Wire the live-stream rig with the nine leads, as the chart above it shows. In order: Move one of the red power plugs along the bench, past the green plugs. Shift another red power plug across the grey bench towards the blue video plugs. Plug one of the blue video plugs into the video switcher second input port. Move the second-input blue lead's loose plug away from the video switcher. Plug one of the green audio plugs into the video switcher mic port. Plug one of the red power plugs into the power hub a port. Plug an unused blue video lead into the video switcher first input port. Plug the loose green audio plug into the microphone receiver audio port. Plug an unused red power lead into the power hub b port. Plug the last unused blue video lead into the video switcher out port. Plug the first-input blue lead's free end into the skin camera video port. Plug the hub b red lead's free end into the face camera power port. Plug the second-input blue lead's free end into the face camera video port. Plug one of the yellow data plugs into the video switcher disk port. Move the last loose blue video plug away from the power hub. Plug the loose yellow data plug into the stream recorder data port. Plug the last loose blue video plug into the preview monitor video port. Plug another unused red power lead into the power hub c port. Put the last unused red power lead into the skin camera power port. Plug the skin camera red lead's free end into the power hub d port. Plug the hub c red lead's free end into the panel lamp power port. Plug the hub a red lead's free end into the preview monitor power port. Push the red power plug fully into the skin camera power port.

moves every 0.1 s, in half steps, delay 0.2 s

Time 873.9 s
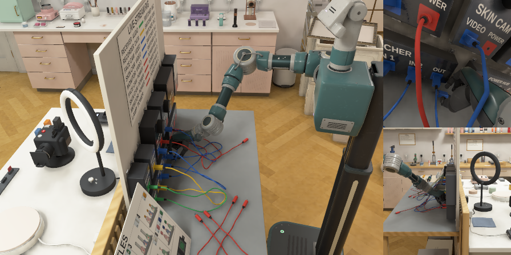C536 R476735527468594486411475538012t515527624i515566625m506544575r490540566l479539559e555651582

R501502497
hold
hold
R504498498501498502500t500504500i500497500
R504498498502496504500
R504498498502496504500t500504500
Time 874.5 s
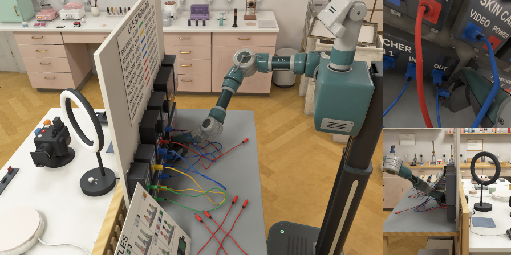C536 R476737527468594486411475538012t515528624i515566625m506544575r490540566l479539559e555654582

R504498498502496504500t500504500i500497500
hold
Rt500503500i500497500
Rt500499500i500501500
Rt501506498i501495498m500500498r500500499l500500499
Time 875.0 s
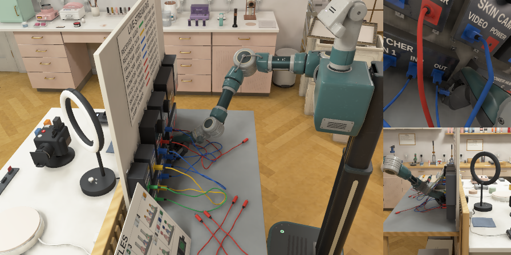C536 R476736528466593486411472535005t515533624i515562625m506543575r490540566l479539559e555654583

Ri501494498m500500497r500500498l500501498
Rr500500497
Rt500505499m500500497l500501498
Rm500500497r500501498l500500498
hold
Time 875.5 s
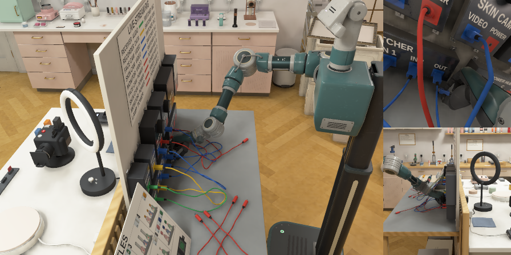C536 R476736528466593486411472535002t515535624i516560624m506544572r490540563l478540557e555654583

R501500497
Rm500500499r500500499
R506496500500502500500
R515492505499504498500
R527482513496508495500l501500500
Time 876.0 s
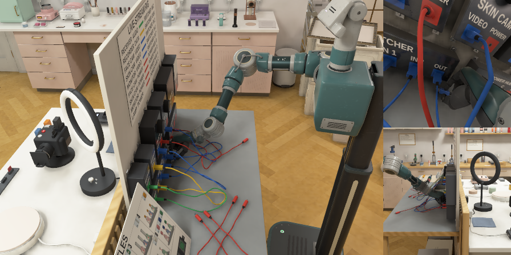C536 R476736528466593486411472535002t515535624i516560624m506544569r490541562l478540556e555653583

R537474517492514492500t500503499i500498500
R537468521490522491500t500503499i500497500
R532464524490528491500t499499502i499502502m500500505r500499505l500499504
R523464525489534494500i500501502
R518464523489536494500t500500502i500500502
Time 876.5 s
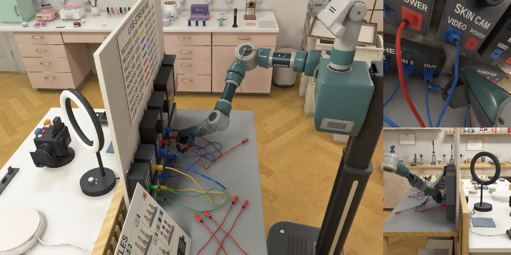C536 R483731531468594485414479546000t515540622i516555624m506544569r490541561l479540556e557649588

R516466524489536494500t500504500i500496500
R513474516492526497500i500494500
R507488506496512500500t501506498i501494498
Rt501513495i502487495m500500498r500500497l501501498
Rt502516494i503484493m500500497
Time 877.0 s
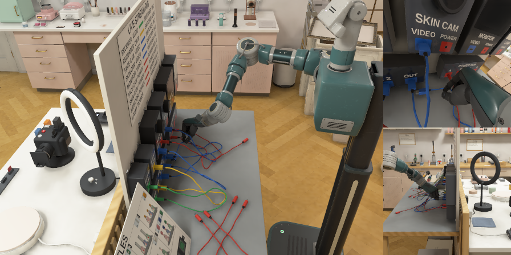C536 R488723538469594485431489571000t515541624i516554626m506544574r490540566l478539560e559645592

R498502494500496500500t501513495i502487495r500500498
R488506488496490500500t501502498i501497498m500499500
R477514481491484499500t500489500i499509500m500500502r500500502l500500501
R468520476488478496500t500484500i499514500m500500503l500500502
R462524472487476495500t500486501
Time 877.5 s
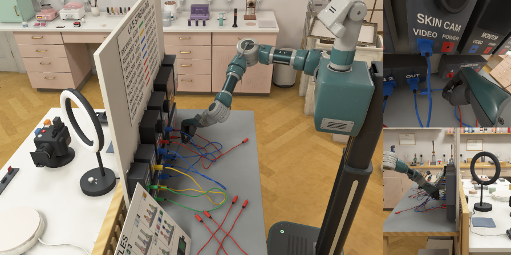C536 R486723537470593481428491569000t515542624i517553625m507543572r490540564l479540558e559646592

R462528470488478496500i499508501
R466530471490482498500
R472532475l500499500
R481530480
R493528488t500501500
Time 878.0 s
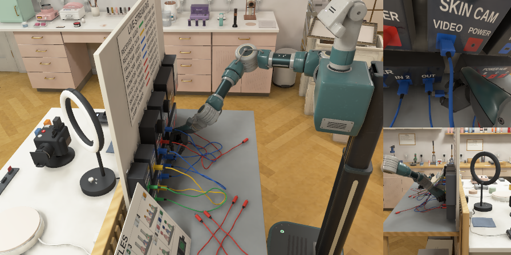C536 R477731529478592466417500555013t515527624i515567626m507544574r490540566l479540560e558651590

R498522496
R500518500
R504512500498500501500
R510504498498498501500
R514500498499496503500
